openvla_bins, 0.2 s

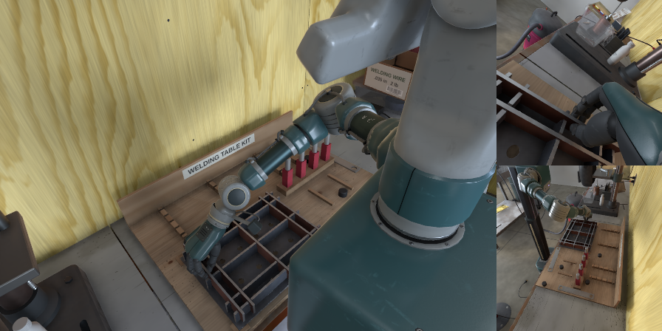R -109 269 774, -2 83 56, -76 35 -55, 1, tips 15 39 124, 24 54 125, 6 54 125, -10 42 56, -22 42 51. Base. Camera 749, -6 -78 -62

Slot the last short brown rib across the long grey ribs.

128 133 132 128 128 128 0 128 128 128 128 128 128 128 128 128 128 128 128 128 128 128 128 128 128
